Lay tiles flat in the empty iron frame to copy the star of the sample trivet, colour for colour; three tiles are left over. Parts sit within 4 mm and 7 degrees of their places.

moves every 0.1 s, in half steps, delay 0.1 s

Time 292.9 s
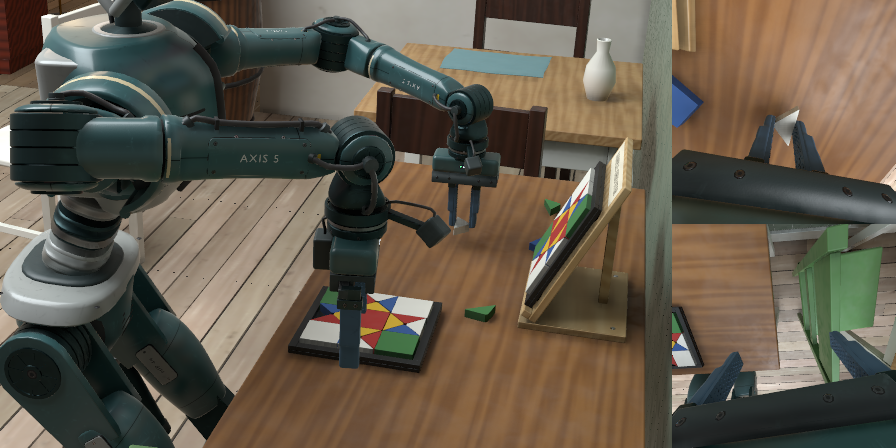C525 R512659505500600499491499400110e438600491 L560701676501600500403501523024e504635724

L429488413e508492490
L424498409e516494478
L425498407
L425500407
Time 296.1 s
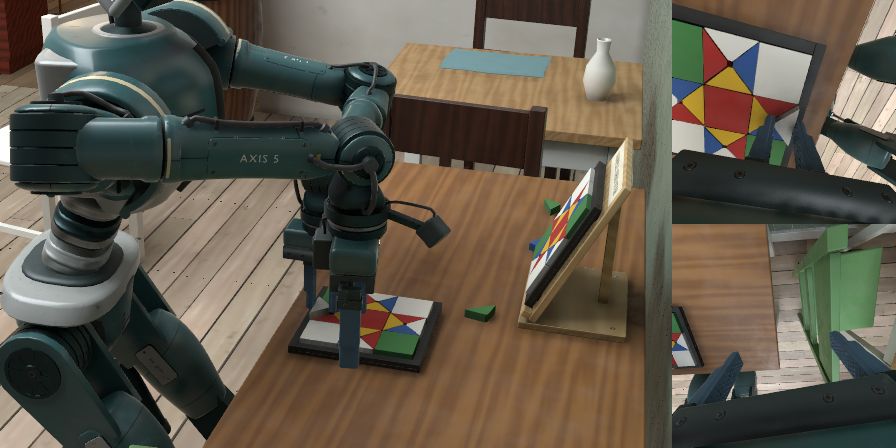C525 R512659505500600499491499400110e438600491 L501704604499600501403499526024e519642677

L500508500
L500504500
hold
hold
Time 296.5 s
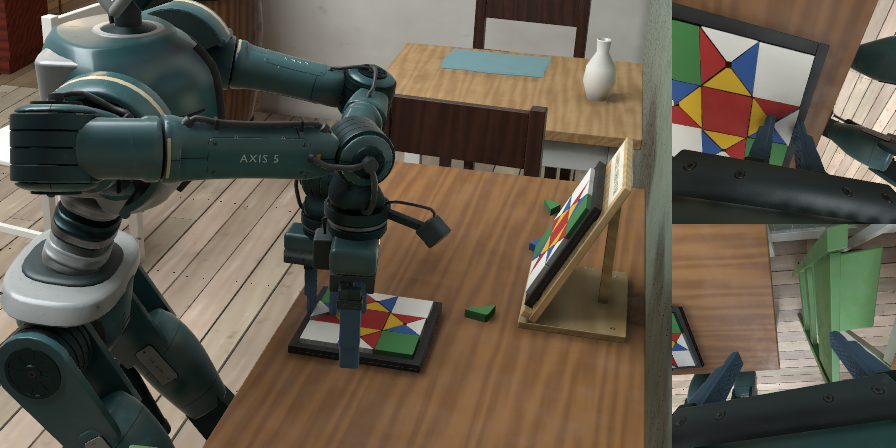C525 R512659505500600499491499400110e438600491 L501706604499600501403499526024e519643677

L500500500500500500510
L500500500500500500507
hold
hold
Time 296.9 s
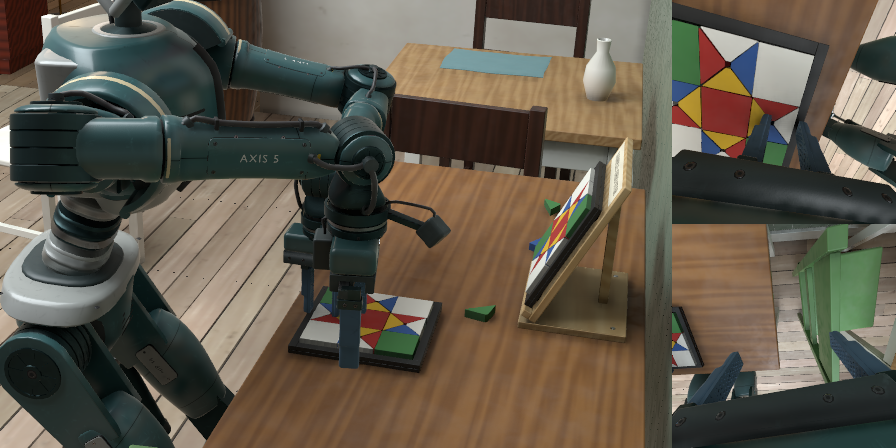C525 R512659505500600499491499400110e438600491 L501706604499600501403499526031e519643677

L500498500
L500484500501500498500
L500466500499500497500
L501442498
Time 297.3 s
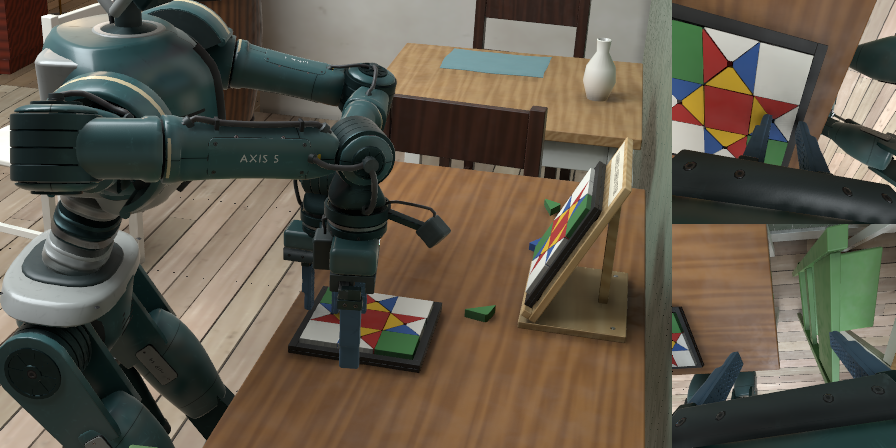C525 R512659505500600499491499400110e438600491 L501705604499600501403499525031e519642676

L501420498500500500540
L501404496500500500540
L500396494500500500540
L504402489500500500540
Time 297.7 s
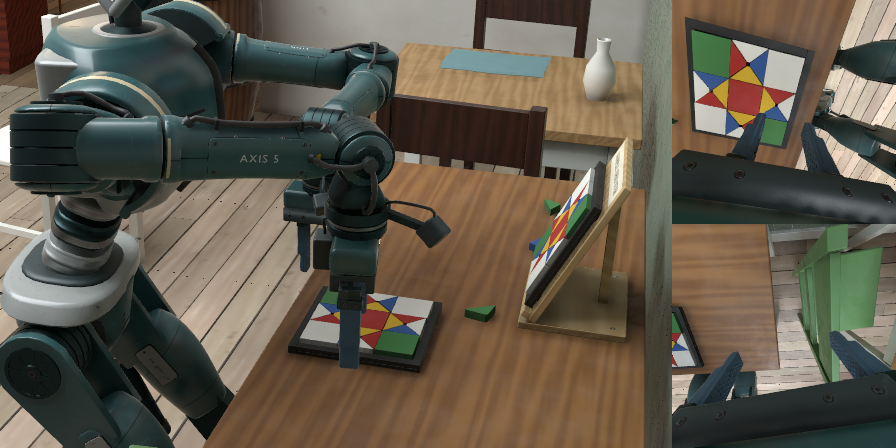C525 R512659505500600499491499400110e438600491 L502686603500600500403500526050e520634676

L505416485500500500540
L507444481500500500536
L507468481
L507486488
